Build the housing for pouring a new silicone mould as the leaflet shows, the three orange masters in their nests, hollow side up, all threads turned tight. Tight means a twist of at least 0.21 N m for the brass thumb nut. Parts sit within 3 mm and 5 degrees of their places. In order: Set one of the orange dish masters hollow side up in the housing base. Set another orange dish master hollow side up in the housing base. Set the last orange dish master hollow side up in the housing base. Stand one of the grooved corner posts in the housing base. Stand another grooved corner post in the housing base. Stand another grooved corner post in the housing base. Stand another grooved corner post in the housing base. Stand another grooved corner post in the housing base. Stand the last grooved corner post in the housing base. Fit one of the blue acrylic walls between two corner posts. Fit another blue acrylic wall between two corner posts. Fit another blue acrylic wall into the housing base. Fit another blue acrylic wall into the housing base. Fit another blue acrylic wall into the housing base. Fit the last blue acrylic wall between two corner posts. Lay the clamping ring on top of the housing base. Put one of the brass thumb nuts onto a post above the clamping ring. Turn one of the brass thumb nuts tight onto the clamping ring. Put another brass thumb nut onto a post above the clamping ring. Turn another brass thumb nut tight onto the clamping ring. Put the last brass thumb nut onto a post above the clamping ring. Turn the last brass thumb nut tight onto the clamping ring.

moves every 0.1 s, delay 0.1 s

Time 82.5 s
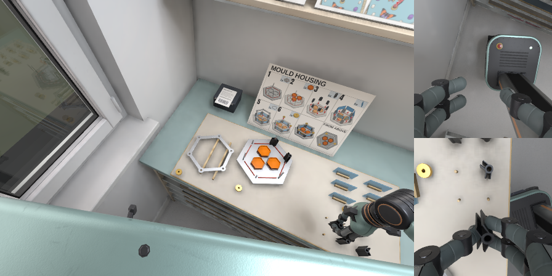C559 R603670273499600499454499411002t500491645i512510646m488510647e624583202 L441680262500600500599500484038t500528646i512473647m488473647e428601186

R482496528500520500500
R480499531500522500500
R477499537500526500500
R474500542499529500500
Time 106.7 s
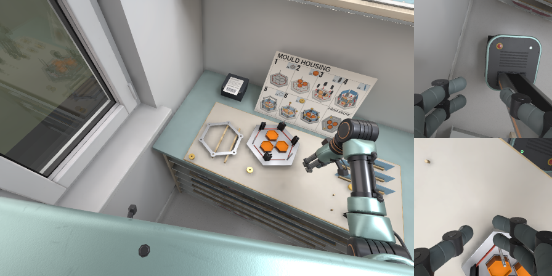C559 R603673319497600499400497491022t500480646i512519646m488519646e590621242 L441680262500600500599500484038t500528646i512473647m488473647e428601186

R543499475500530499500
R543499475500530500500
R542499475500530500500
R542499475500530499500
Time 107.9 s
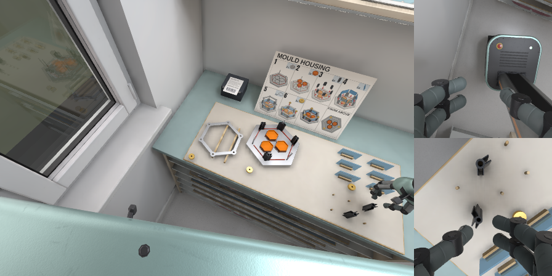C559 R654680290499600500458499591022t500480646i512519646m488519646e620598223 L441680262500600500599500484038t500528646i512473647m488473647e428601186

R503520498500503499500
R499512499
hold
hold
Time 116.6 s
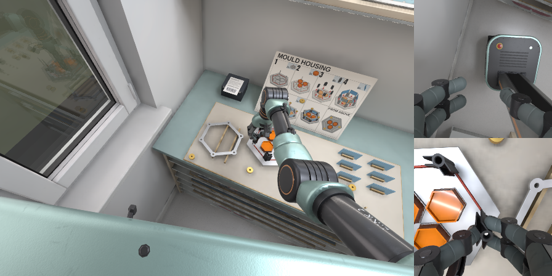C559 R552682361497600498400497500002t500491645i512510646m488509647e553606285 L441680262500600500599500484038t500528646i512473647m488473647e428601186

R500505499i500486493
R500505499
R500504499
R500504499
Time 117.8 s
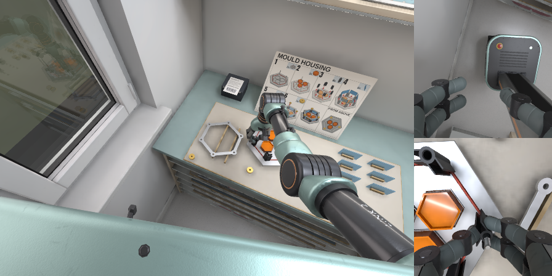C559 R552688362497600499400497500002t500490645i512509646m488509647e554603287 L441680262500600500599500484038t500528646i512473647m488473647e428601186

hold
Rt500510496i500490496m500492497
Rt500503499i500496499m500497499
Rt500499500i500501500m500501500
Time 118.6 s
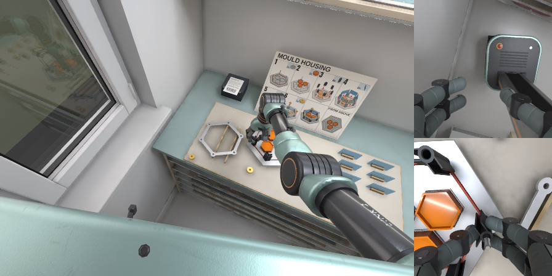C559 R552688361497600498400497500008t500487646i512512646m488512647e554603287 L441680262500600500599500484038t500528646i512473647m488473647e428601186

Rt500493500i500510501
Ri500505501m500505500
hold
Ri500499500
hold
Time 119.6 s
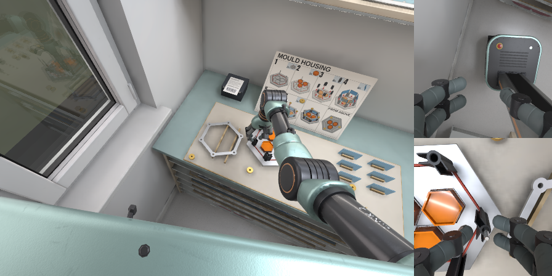C559 R552683361497600499400497500022t500480646i512519647m488520647e552606284 L441680261500600500599500484038t500528646i512473647m488473647e428601185

R514478486500521500500
R521488480499531500500
R524496477499537500500
R525499476500539500500
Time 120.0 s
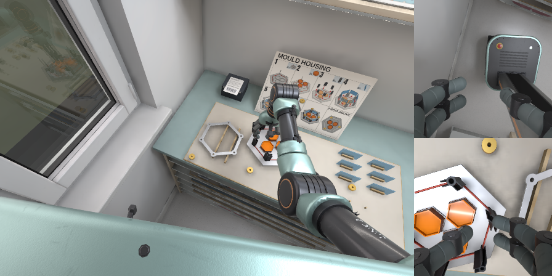C559 R559673355496600500406497535022t500480646i512519647m488520647e555614275 L441680262500600500599500484038t500528646i512473647m488473647e428601186

R526500475500539499500
R525499475499539499500
R525499475499540500500
R525500475500540500500
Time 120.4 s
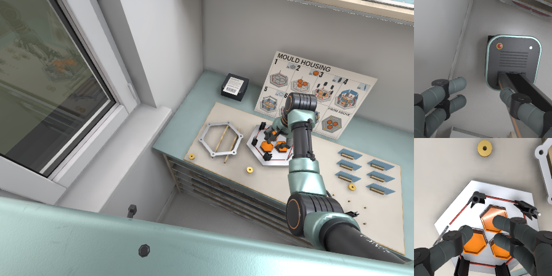C559 R569673345497600501441498580022t500480646i512519647m488520647e560620265 L441680262500600500599500484038t500528646i512473647m488473647e428601186

R525500475500540500500
R525499475499540500500
R526499475499540500500
R525499476499539500500
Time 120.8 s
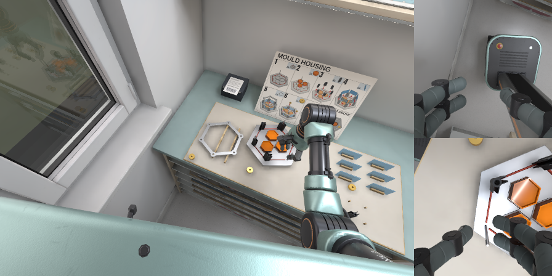C559 R580673335498600502495498600022t500480646i512519647m488520647e569624255 L441680262500600500599500484038t500528646i512473647m488473647e428601186

R525500475499540500500
R525500475499541499500
R525499476500540499500
R525499476500540500500
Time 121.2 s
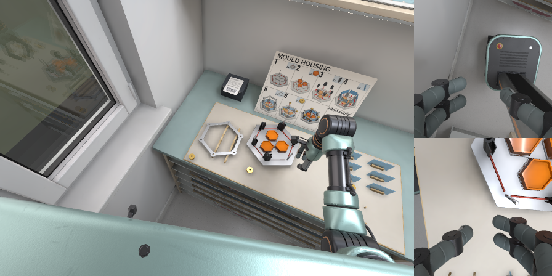C559 R590673325500600501550499586022t500480646i512519647m488520647e579625245 L441680262500600500599500484038t500528646i512473647m488473647e428601186

R525499475500541500500
R525499475499541500500
R524500476499539500500
R525500476500540500500
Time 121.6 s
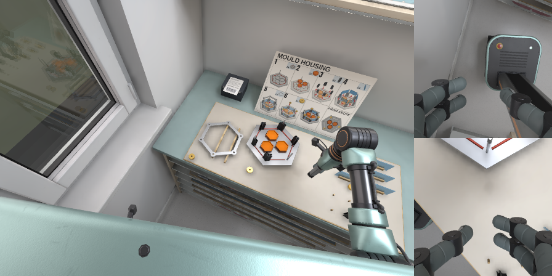C559 R601673315501600501590499544022t500480646i512519647m488520647e591622235 L441680262500600500599500484038t500528646i512473647m488473647e428601186

R525499476500541500500
R525499476500541500500
R525499475500540501500
R524499476500539500500
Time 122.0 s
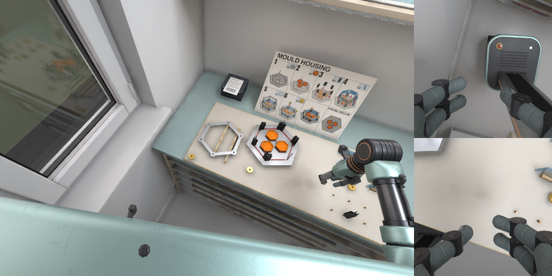C559 R612673305501600500599499487022t500480646i512519647m488520647e604614224 L441680262500600500599500484038t500528646i512473647m488473647e428601186

R524499476499540500500
R524499476500540500500
R525499476500540500500
R524500476500540500500
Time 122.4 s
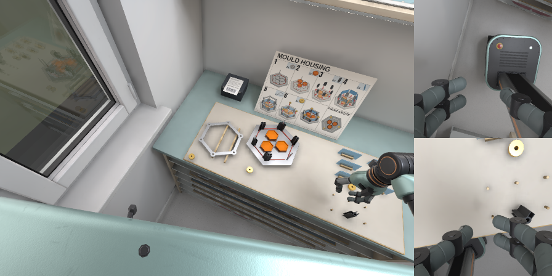C559 R622673295500600500576500435022t500480646i512519647m488520647e615603216 L441680262500600500599500484038t500528646i512473647m488473647e428601186

R524503476500540500500
R522507478500537500500
R516517483500528500500
R511526488500519500500
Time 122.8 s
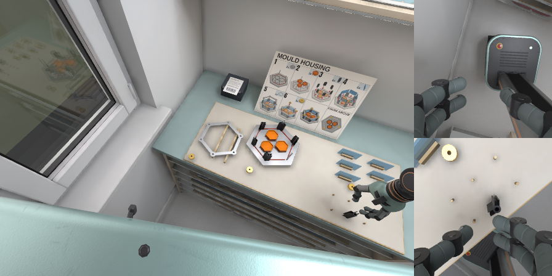C559 R631675286500600500536500407022t500480646i512519647m488520647e622593211 L441680262500600500599500484038t500528646i512473647m488473647e428601186

R504526494500510500500
R501519498500504500500
R499509500500501500500
hold
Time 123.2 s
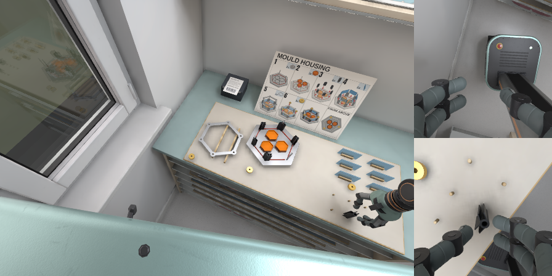C559 R634685283499600500518500402022t500480646i512519647m488520647e617599211 L441680262500600500599500484038t500528646i512473647m488473647e428601186

R499499500
hold
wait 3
R498498501
hold
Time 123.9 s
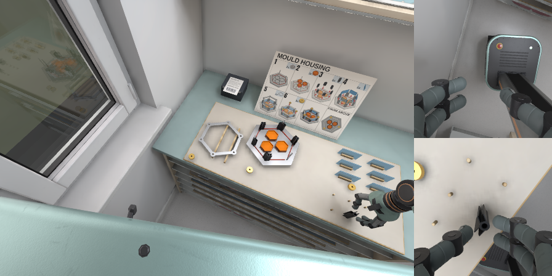C559 R634686283499600500518500402022t500480646i512519647m488520647e617599211 L441680262500600500599500484038t500528646i512473647m488473647e428601186

hold
hold
R499508500t500499500i500501500m500501500
R499517500
R499519499500501499500
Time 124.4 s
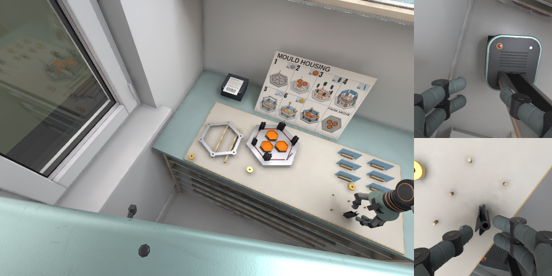C559 R634687283499600500518500402023t500480646i512519647m488520647e616600211 L441680262500600500599500484038t500528646i512473647m488473647e428601186

R499515499i500501500
R499508500
hold
hold
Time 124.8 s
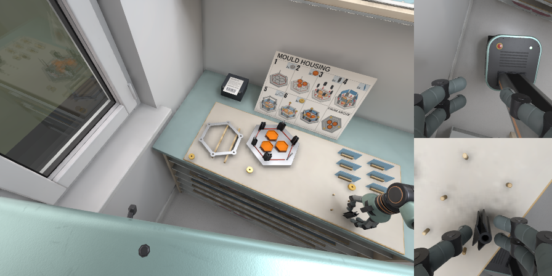C559 R634693283500600500517500401024t500479646i512520647m488521647e612605213 L441680262500600500599500484038t500528646i512473647m488473647e428601186

hold
Rt500506500i500495500m500495500
hold
Rt500506500i500495500m500495500
Rt500506500i500494500m500494500
Rt500506500i500494500m500494500
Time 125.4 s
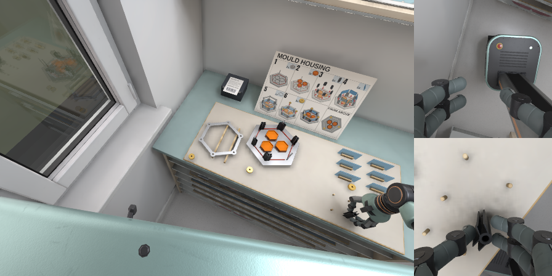C559 R634693283500600500517500401014t500485646i512516647m488516647e612605213 L441680262500600500599500484038t500528646i512473647m488473647e428601186

Rt500506500i500494500m500494500
Rt500506500i500494500m500494500
Rt500501499i500494499m500499499
Ri500496499
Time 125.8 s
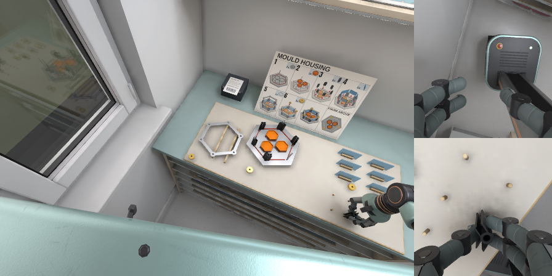C559 R634693283500600500517500401005t500489647i512511648m488511648e612605213 L441680262500600500599500484038t500528646i512473647m488473647e428601186

Rt500508496i500495497m500494497
Rt500514494i500492496m500490497
hold
R499492500i500491496
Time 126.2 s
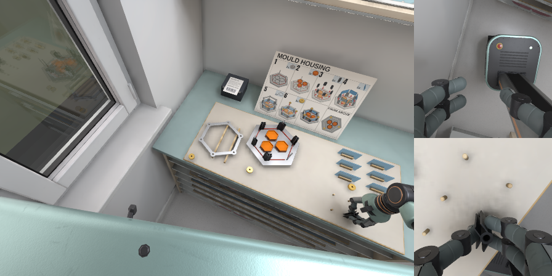C559 R634693283500600500517500401003t500490645i512510647m488510647e612605213 L441680262500600500599500484038t500528646i512473647m488473647e428601186

R499480500
R499466502t500512495i500490496m500491496
R497455504500499500500
R492453508500498500500t500513495m500490496
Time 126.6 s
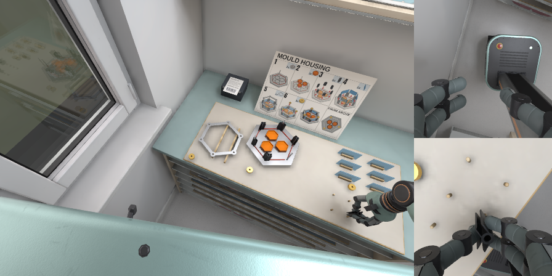C559 R634683284500600500517500401002t500490645i512510647m488510647e620595210 L441680262500600500599500484038t500528646i512473647m488473647e428601186

R487459513499498500500t500514494i500489496
R482468520499497500500i500489495m500489495
R477478527499495501500t500515493i500488495m500488495
R472488533500494501500
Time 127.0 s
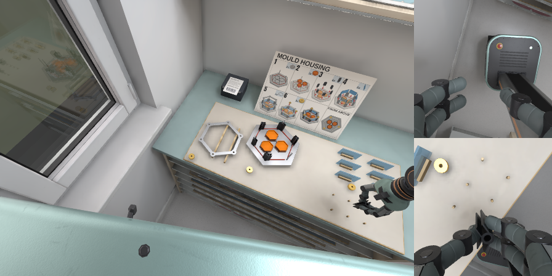C559 R628668290501600499521499402002t500491646i512510647m488510647e622594215 L441680262500600500599500484038t500528646i512473647m488473647e428601186

R467495539500494500500i500487495
R463499543500493499500
R461499545500492499500
R462499545499492499500
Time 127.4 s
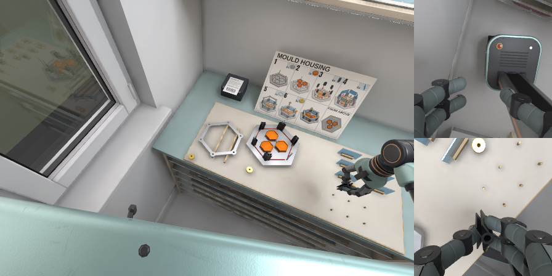C559 R615666307500600499531499405002t500491646i512510647m488510647e603615231 L441680262500600500599500484038t500528646i512473647m488473647e428601186

R461498546499492500500
R461499544500492500500
R462499544500492499500
R465500541500493499500
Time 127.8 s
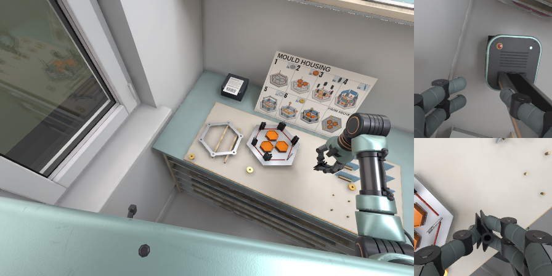C559 R599666326500600498542498409002t500491646i512510647m488510647e582621253 L441680262500600500599500484038t500528646i512473647m488473647e428601186

R470501535500494499500
R476505527500495500500
R485509517501497500500
R493509508
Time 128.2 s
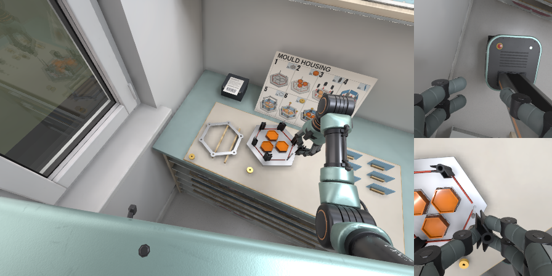C559 R588668340501600497549497413002t500491646i512510647m488510647e572619264 L441680262500600500599500484038t500528646i512473647m488473647e429601186

hold
R500500499500500500500
hold
hold
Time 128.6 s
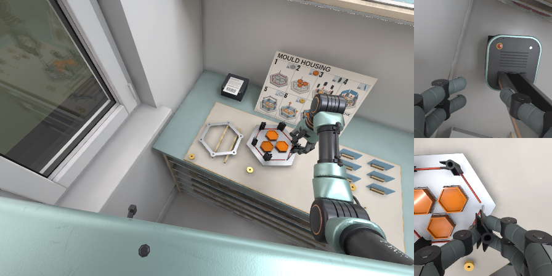C559 R586670341501600497550497413002t500491646i512510647m488510647e571619265 L441680262500600500599500484038t500528646i512473647m488473647e428601186

R499500500500500499500
R499502500499500498500
R498504500498500498500
R499505499
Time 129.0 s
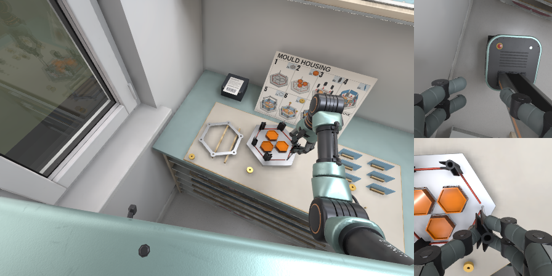C559 R586670342503600496550495413002t500491646i512510647m488510647e570619266 L441680262500600500599500484038t500528646i512473647m488473647e428601186

R500505499
R500505499
R500504499
R500504499
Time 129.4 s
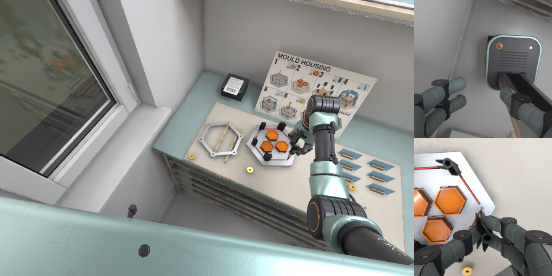C559 R586673342504600495550494413002t500491646i512510647m488510647e569619266 L441680262500600500599500484038t500528646i512473647m488473647e428601186

R500505499
R500505499
R500504499
R500504499
